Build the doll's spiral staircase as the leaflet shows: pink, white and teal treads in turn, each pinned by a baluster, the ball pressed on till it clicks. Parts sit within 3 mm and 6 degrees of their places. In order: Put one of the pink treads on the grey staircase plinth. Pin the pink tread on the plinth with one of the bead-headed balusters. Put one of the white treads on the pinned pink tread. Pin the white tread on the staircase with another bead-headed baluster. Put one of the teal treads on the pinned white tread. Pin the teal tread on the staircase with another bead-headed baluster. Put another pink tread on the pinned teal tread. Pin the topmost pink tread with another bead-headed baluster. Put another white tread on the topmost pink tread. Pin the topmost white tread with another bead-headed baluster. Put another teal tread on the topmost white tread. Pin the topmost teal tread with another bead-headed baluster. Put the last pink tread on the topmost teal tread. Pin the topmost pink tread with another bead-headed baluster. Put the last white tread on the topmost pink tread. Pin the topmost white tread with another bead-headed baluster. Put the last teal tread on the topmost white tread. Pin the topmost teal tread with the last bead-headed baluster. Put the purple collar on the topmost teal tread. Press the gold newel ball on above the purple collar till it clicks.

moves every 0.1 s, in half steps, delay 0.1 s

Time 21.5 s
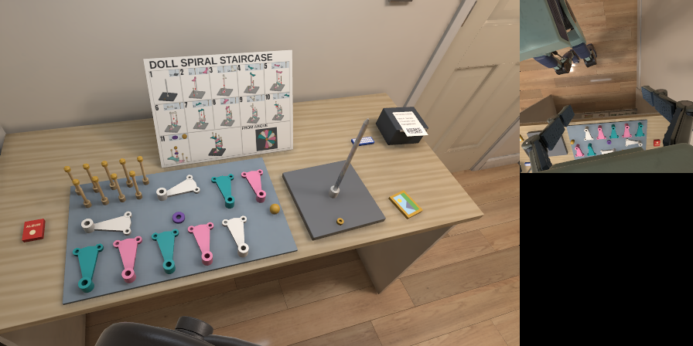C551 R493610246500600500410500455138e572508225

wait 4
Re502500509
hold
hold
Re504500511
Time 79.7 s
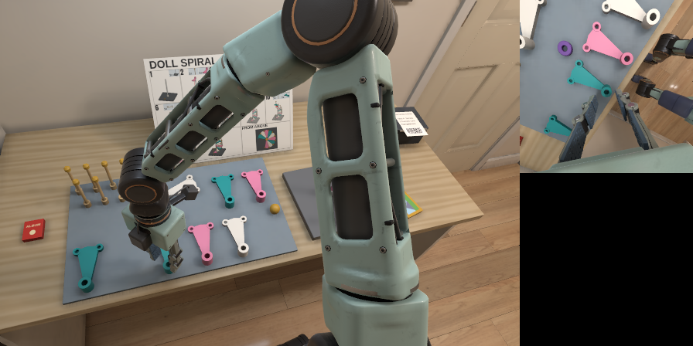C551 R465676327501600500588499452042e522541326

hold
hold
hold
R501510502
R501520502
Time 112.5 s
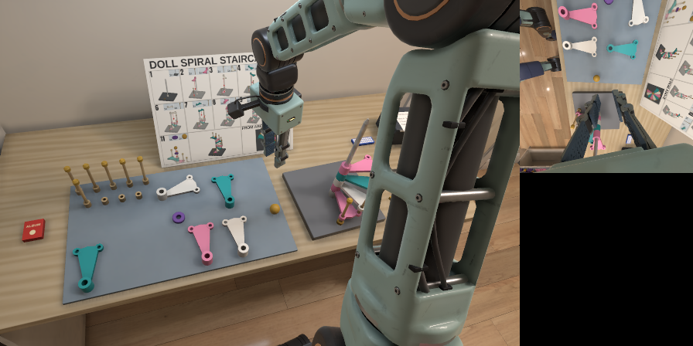C551 R518642377511599507443500582030e535521306

R379510489493500511500
R381510489496500509500
R379510487496498507500
R379510487496498507500
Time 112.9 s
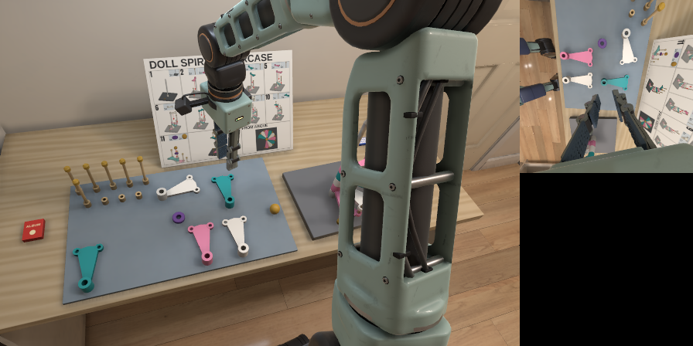C551 R491644375503600502442500582030e527526312

R379510489e452530525
R379510489
R381510489
R383510488499498502500
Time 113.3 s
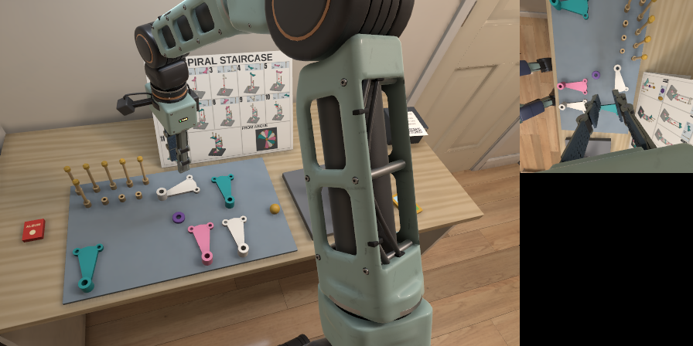C551 R464646372501600500442501581030e515533317

R381510489
R381512489
R379512489502498501500
R381512489e427566504
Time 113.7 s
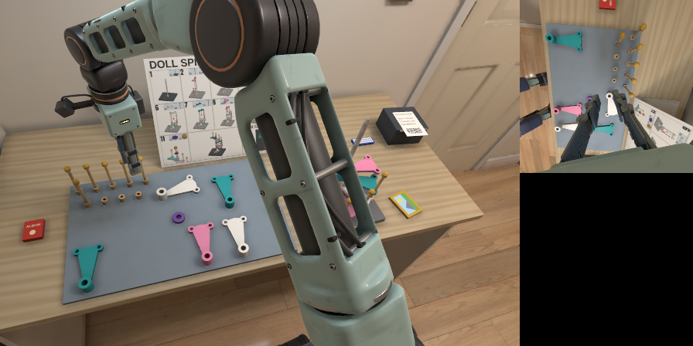C551 R438648370501600499441501581030e499543320

R389514490e432570501
R399516490e433574495
R423520492501498502500
R453524498
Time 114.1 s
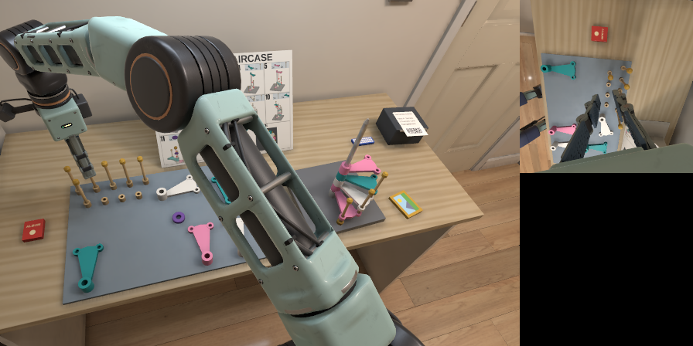C551 R413651368501600499441501580030e482559320

R479520501
R492514500
R499506502
hold
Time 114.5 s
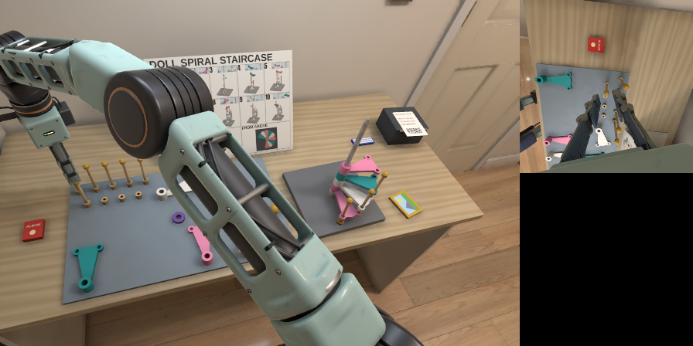C551 R407655367501600500440501580030e477567319

hold
R500500500
hold
hold
R500510500
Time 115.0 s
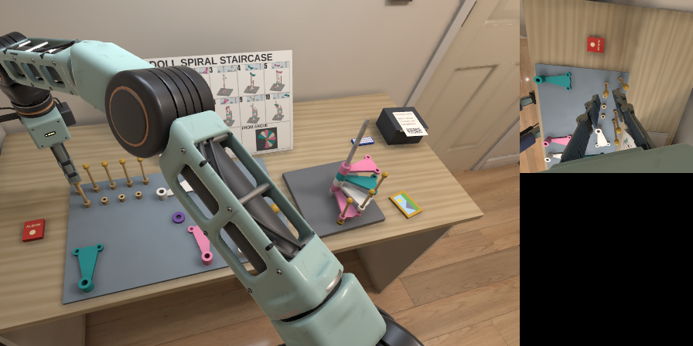C551 R407656367500600500440500580030e477566319

R500522500
R500534500
R500538500
R502530501
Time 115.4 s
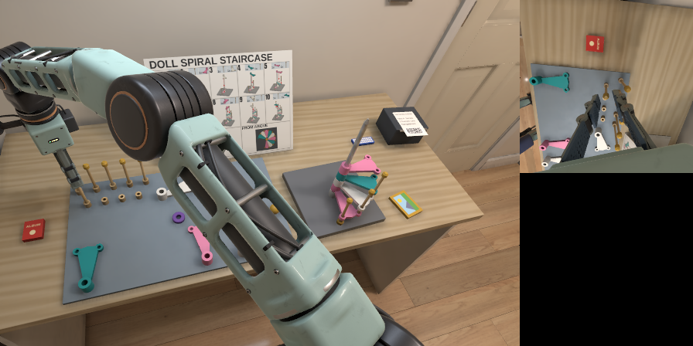C551 R407661367500600500440500580030e477568319

R500516500
hold
hold
R502500501500500500479
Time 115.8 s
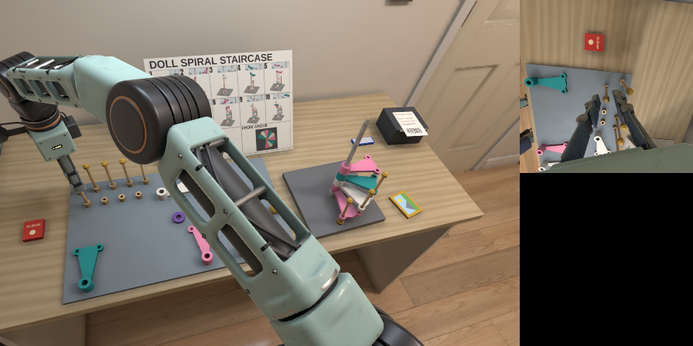C551 R407664367500600500440500580030e476570320

hold
hold
hold
hold
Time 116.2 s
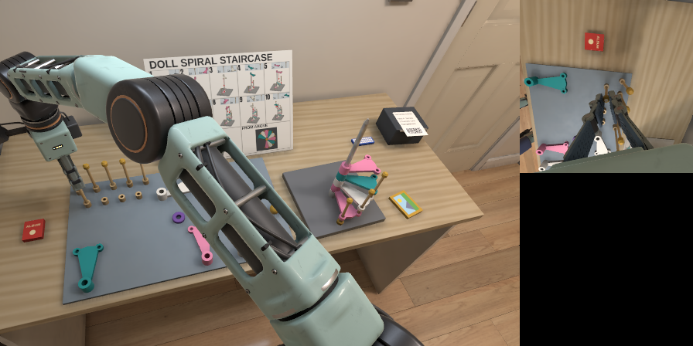C551 R407664367500600500440500580013e477570320

hold
R498500499500500500495
R500500500500500500504
R500500500
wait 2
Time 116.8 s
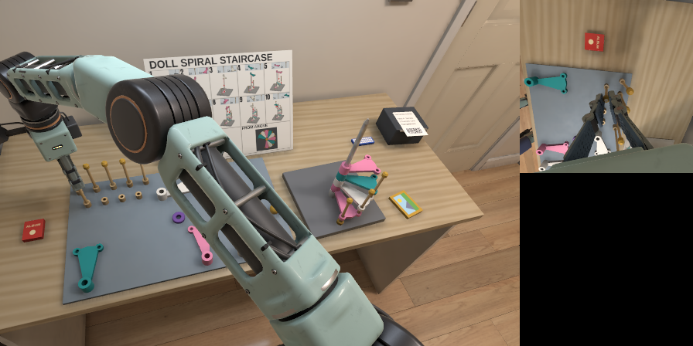C551 R407664367500600500440500580013e477570320

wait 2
R500486500
R502470501
R518448503500502500500
R542436505500504500500
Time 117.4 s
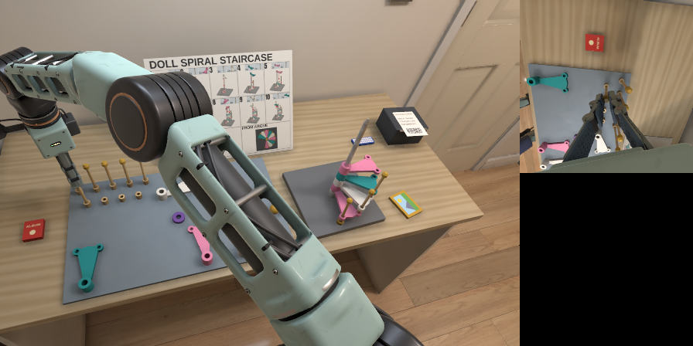C551 R407661367500600500440500580013e477568320

R576436510500506500500
R605446511498510499500
R619456512498510499500e587418500
R623462512498510499500
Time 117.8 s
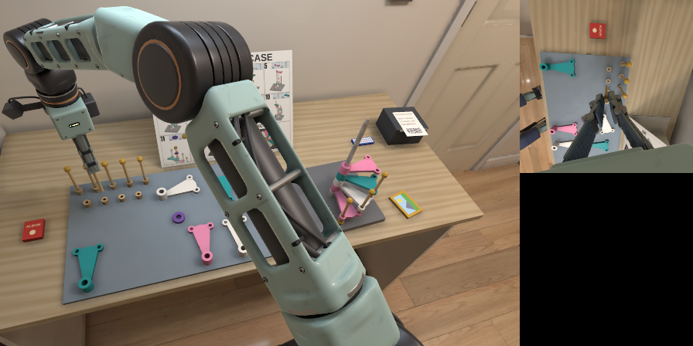C551 R423648369499600501444499583013e489550319

R624466508499512498500
R623468505499512498500
R623468503499510498500
R624468501498510499500
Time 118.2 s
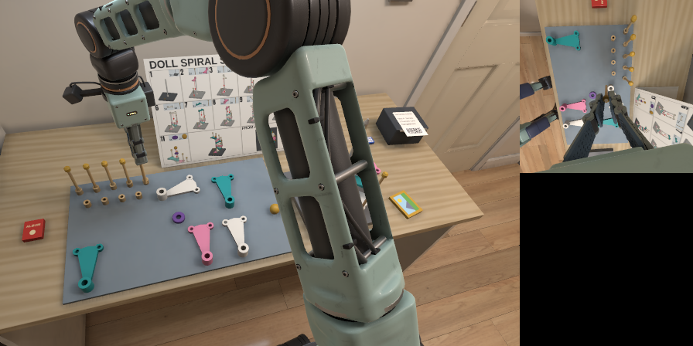C551 R450640371499600501451499587013e508534315

R624468499498510499500e568454468
R622468499499510498500e565460465
R622468499499510498500
R622466499499512498500
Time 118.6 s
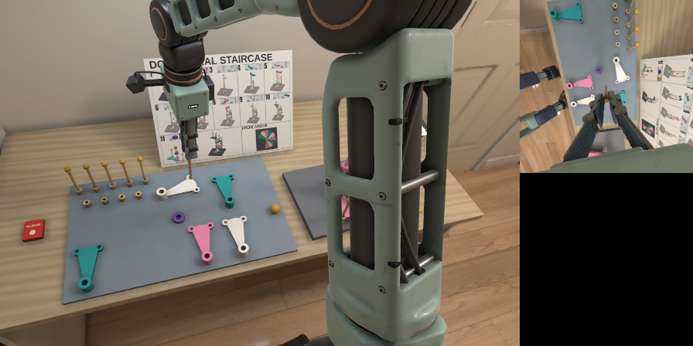C551 R478633370499600501458499591013e524523307

R624466499498512499500
R625468498498510499500
R623468497499510498500
R622468499499510498500
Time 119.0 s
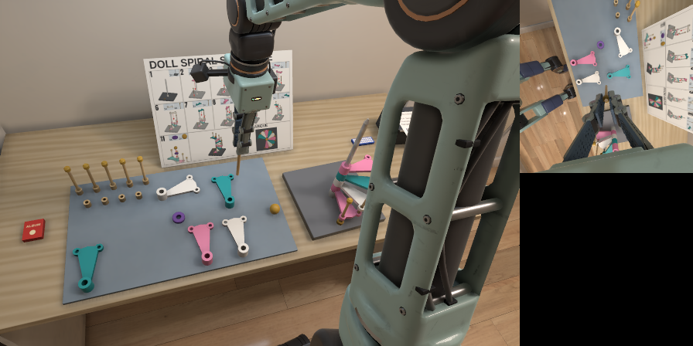C551 R505626370499600501466499594013e534516297

R624468499499512498500
R624468499498512499500
R625468504500510500500
R624468508501510498500
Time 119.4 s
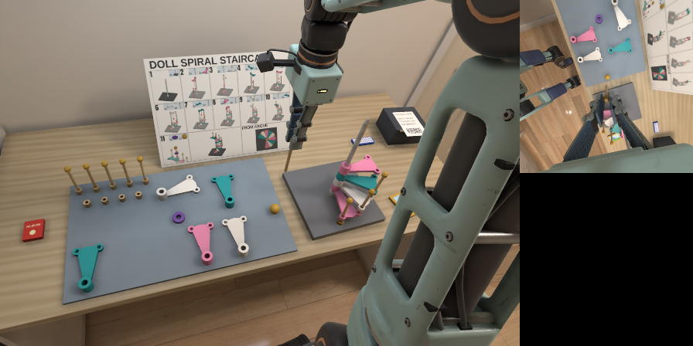C551 R532619369499600500474500597013e540513290

R623468514499512498500
R622468522499512498500e537510516
R619470535501510498500
R618474545501510498500
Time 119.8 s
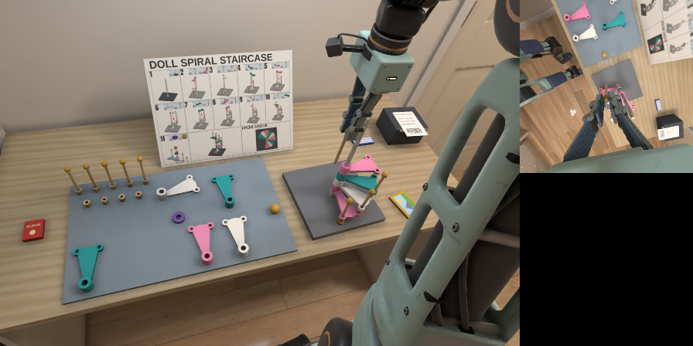C551 R556612371499600500481500598013e547514290

R612490554501510498500
R603514556501510498500
R583550547501510498500
R561580535502506499500
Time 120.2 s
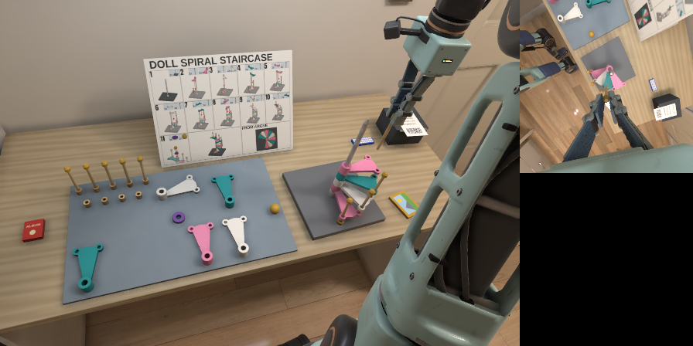C551 R585609382499600499490501599013e557522302

R534584519502504499500
R513570507
R499546502
R496524499
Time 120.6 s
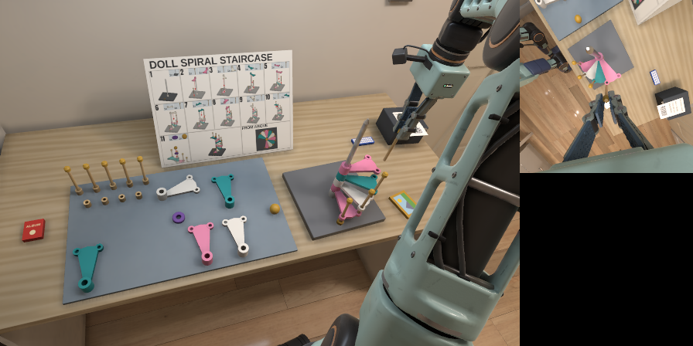C551 R594626387499600499494501600013e563529311

R498510499
hold
hold
hold
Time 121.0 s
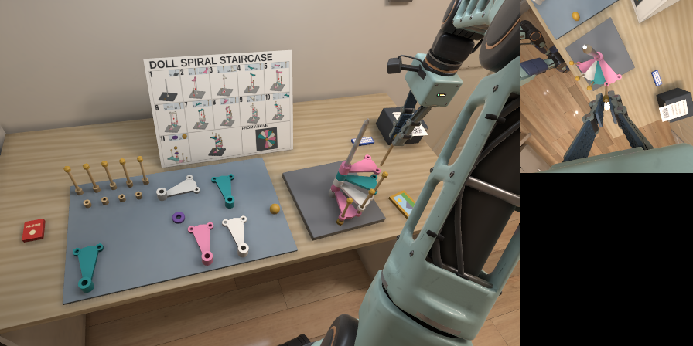C551 R594629387500600500494500600013e563530311

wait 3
R498508501
R498518501
R499524502
R500522500e510506503
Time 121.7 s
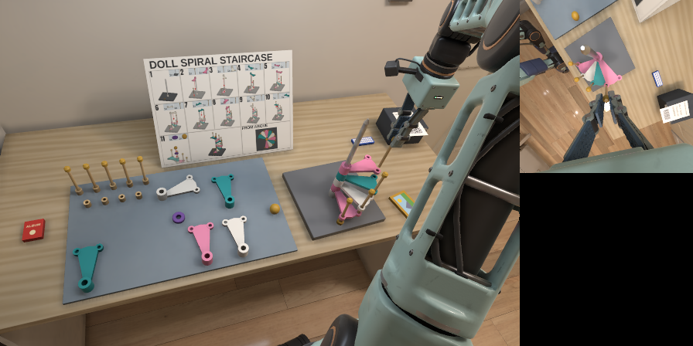C551 R593632388500600500494500600013e563530312

R501520498
R500520500
R500522500
R501524498
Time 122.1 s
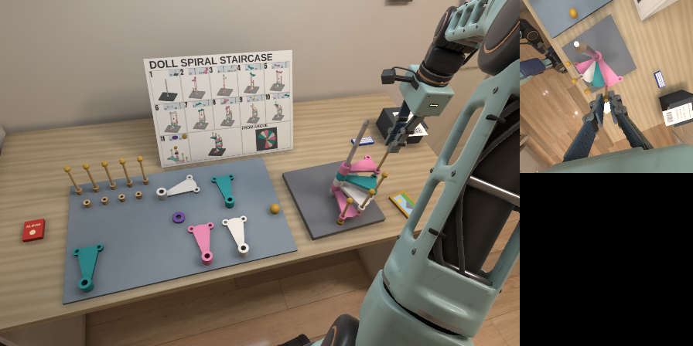C551 R593636388500600500494500600013e564532313

R501522496
R501520498
R500516500
R500512500
